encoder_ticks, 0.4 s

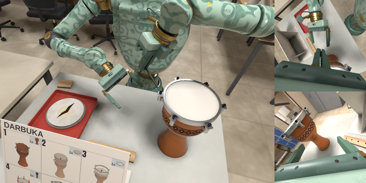R joints 51 43 -65 124 50 -37 -126, 458 1 235, 44 82 -36, 70 -56 -44, 110. L joints 116 32 -88 106 140 -91 -35, 446 43 381, -1 -35 -94, -70 67 -25, 4. Torso joints 296. Base. Camera 895 109 732, -68 -12 -72, -23 97 5
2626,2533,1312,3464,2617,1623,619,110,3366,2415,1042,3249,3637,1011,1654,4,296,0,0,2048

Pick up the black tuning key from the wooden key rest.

2334,2269,1359,3321,2016,1737,502,110,3502,2382,874,3159,3741,879,1935,0,296,0,0,2048
